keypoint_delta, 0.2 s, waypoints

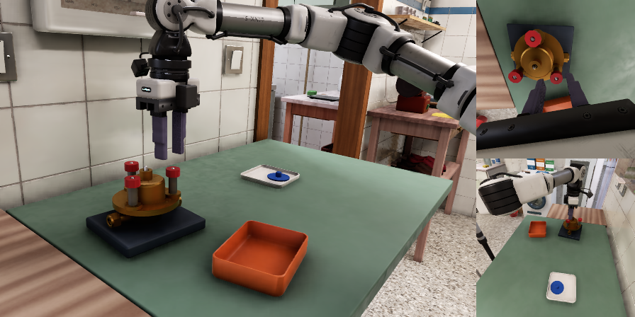R -109 176 624, 0 100 0, 48 0 88, 36. Base. Camera 1183, 2 29 96, 100 -5 0

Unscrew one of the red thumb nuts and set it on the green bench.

R507529497501500497498500499 B500500500
